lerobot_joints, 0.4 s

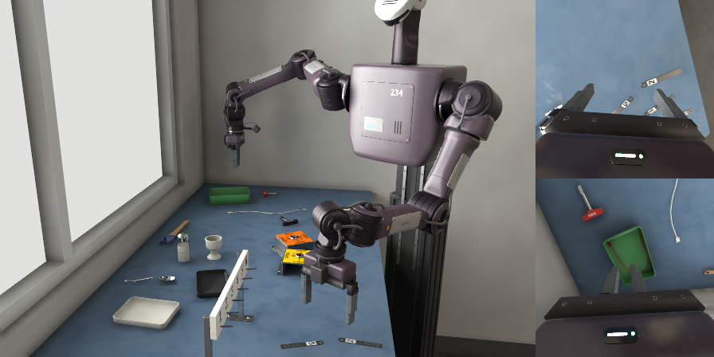R joints 65 127 -95 84 -65 17 107, 75 -704 153, 0 0 -100, 83 56 0, 20. L joints 23 -8 1 80 -31 -105 32, 548 138 59, 0 0 -100, 0 100 0, 110. Torso joints 753. Base. Camera 1324 727 634, -68 -68 -28, -71 71 0
{"right_j1.pos": 64.8, "right_j2.pos": 126.8, "right_j3.pos": -95.4, "right_j4.pos": 84.4, "right_j5.pos": -65.3, "right_j6.pos": 16.9, "right_j7.pos": 106.5, "right_grip.pos": 18, "left_j1.pos": 22.6, "left_j2.pos": -7.8, "left_j3.pos": 0.8, "left_j4.pos": 80.0, "left_j5.pos": -30.9, "left_j6.pos": -104.7, "left_j7.pos": 32.3, "left_grip.pos": 100, "t1.pos": 753.2, "forward.pos": 0.0, "left.pos": 0.0, "turn_left.pos": 0.0}

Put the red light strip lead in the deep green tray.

{"done": true}
